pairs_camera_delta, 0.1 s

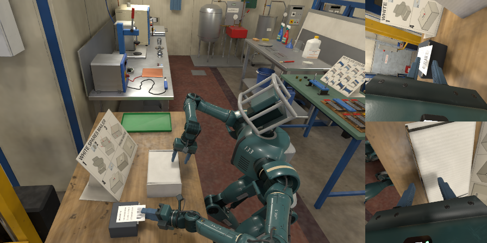R -16 198 1146, -30 82 50, -95 -21 -23, 58. L -152 384 934, -92 2 40, 26 79 55, 30. Base. Camera 1721, 5 -84 -55

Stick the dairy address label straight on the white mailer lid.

R: position x=+0 y=+0 z=+0 | L: position x=-7 y=-5 z=+0 rotation rx=+0.0 ry=-0.1 rz=+0.0 grip=-30 | base forward=+0 left=+0 turn_left=+0.0
